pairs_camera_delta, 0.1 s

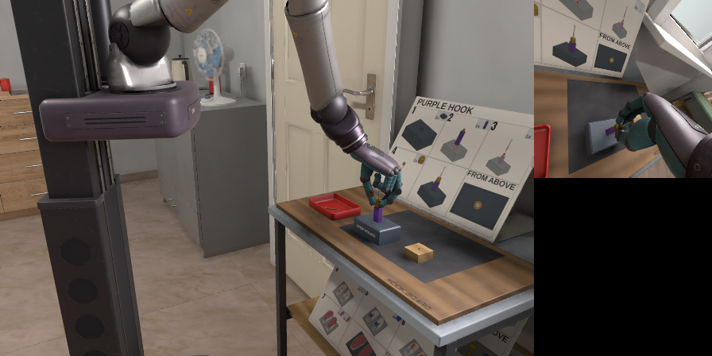R 248 48 968, 3 94 34, 97 6 -24, 7, tips 13 35 124, 23 59 124, 6 55 125, -10 43 56, -22 42 51. Base. Camera 461, -3 -95 -32

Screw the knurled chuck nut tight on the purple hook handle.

position x=-2 y=+0 z=+1 rotation rx=+0.0 ry=+35.4 rz=+12.4 grip=-7 thumb thumb_x=+5 thumb_y=+12 thumb_z=-4 index index_x=-1 index_y=-3 index_z=-1 middle middle_x=+0 middle_y=-1 middle_z=-1 ring ring_x=+0 ring_y=+0 ring_z=+0 little little_x=+0 little_y=+0 little_z=+0 | base forward=+0 left=+0 turn_left=+0.0
